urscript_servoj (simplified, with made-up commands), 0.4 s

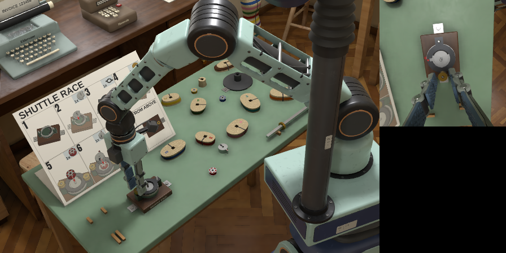R joints -77 45 -21 96 21 43 105, 277 463 76, 0 -1 -100, -85 -52 0, 27. Torso joints 405. Base. Camera -658 535 1042, 74 -19 -65, -33 -94 -10
servoj([-1.3450, 0.7887, -0.3612, 1.6720, 0.3673, 0.7544, 1.8294])
rq_move(206)
set_torso([0.405])
set_base([0.000, 0.000, 0.0000])

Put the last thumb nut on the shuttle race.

servoj([-1.2944, 0.6595, -0.3732, 1.8064, 0.3433, 0.7366, 1.7380])
rq_move(195)
